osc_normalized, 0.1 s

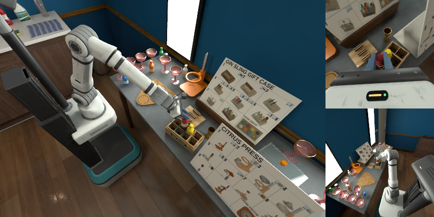R 422 -508 174, 53 -41 -74, -62 -78 -1, 20. Base. Camera 9 -796 857, 40 47 -79, 77 -64 0

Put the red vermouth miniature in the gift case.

[0.000, -0.001, -0.011, 0.000, 0.000, 0.000, 1.00, 0.000, 0.000, 0.000]
